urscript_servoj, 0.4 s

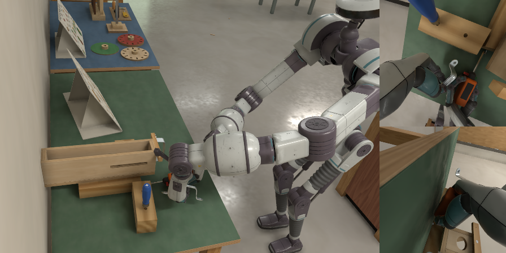R joints 57 8 -56 80 1 -25 -42, 841 200 830, 93 -1 -36, 2 100 2, 36, tips 26 30 154, 30 87 155, 5 85 154. L joints 104 35 -103 51 109 -83 70, 823 292 884, -49 -63 -61, -27 -55 79, 1, tips 22 -47 153, 29 -69 155, 5 -69 154. Torso joints 490. Base. Camera 1146 1197 1888, -26 -76 -60, -97 23 13
servoj([0.9973, 0.1393, -0.9727, 1.3956, 0.0160, -0.4389, -0.7383]) # right
rq_move(179) # right
set_thumb([0.026, 0.030, 0.154]) # right
set_index([0.030, 0.087, 0.155]) # right
set_middle([0.005, 0.085, 0.154]) # right
servoj([1.8235, 0.6123, -1.7966, 0.8886, 1.9086, -1.4540, 1.2209]) # left
rq_move(252) # left
set_thumb([0.022, -0.047, 0.153]) # left
set_index([0.029, -0.069, 0.155]) # left
set_middle([0.005, -0.069, 0.154]) # left
set_torso([0.490])
set_base([0.000, 0.000, 0.0000])

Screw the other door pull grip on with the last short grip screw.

servoj([0.9972, 0.1478, -0.9740, 1.4040, 0.0219, -0.4419, -0.7379]) # right
rq_move(211) # right
set_thumb([0.026, 0.057, 0.146]) # right
set_index([0.030, 0.069, 0.150]) # right
set_middle([0.006, 0.080, 0.153]) # right
servoj([1.8236, 0.6131, -1.7968, 0.8904, 1.9083, -1.4536, 1.2217]) # left
rq_move(255) # left
set_thumb([0.024, -0.070, 0.144]) # left
set_index([0.029, -0.054, 0.149]) # left
set_middle([0.006, -0.060, 0.150]) # left
